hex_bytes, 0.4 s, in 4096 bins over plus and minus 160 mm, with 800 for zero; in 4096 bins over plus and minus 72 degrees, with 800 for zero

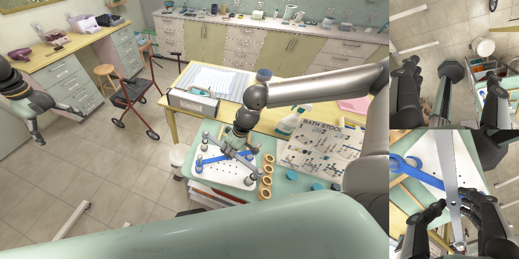R 171 575 300, -3 100 -3, -70 -4 -71, 27, tips 0 -24 144, 23 15 147, 0 21 146, -23 17 147. L -497 398 312, 0 100 -1, 64 1 77, 126, tips 0 76 145, 23 -74 147, 0 -74 147, -23 -74 147. Base. Camera 764, 0 80 59, 100 0 0

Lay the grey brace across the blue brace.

8077F893C800800800E6B800800800800800800800800800800800800800800800800800800000800800800800800800800800800800800800800800800
